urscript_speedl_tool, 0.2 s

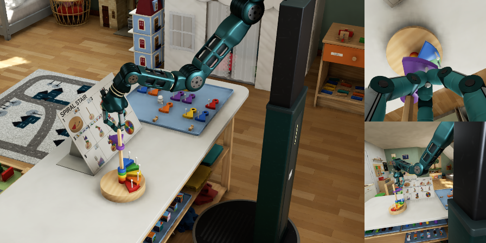R -242 1082 1713, 5 100 -1, 99 -5 9, 0, tips 0 -5 151, 8 5 151, -6 3 152. Base. Camera 1327, 0 52 85, 100 -1 0

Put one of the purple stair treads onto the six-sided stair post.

speedl(in_tool([0.002, -0.007, 0.120, 0.01, -0.02, -0.02]), a=5)
rq_move(255)
set_thumb([0.000, 0.000, 0.000])
set_index([0.000, 0.000, 0.000])
set_middle([0.000, 0.000, 0.000])
set_base([0.000, 0.000, 0.00])
